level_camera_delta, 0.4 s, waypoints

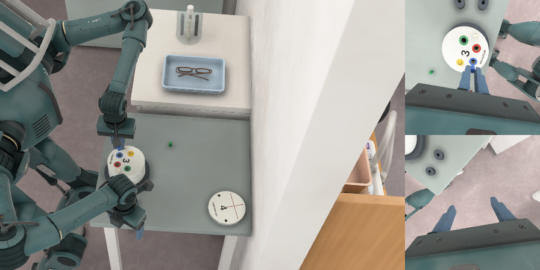R -122 1378 691, 1 100 0, 85 -1 -53, 80. L -173 1399 987, 1 100 1, -100 1 9, 11. Base. Camera 2347, 5 80 60, 100 -7 0

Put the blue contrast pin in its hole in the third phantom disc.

R500500500 L499524498499501500497 B500500500
